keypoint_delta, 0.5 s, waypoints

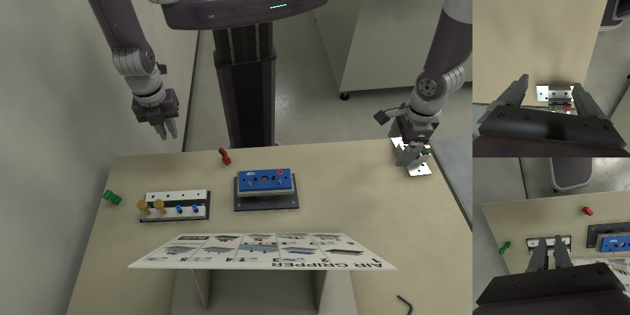R -231 529 472, 0 100 0, 99 0 10, 17. L 371 629 452, 0 100 0, 11 0 99, 87. Base. Camera 719, -8 81 58, 99 10 0

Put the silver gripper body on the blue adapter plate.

R501500500499500500499500500 L575497532483500499521499498 B500500500
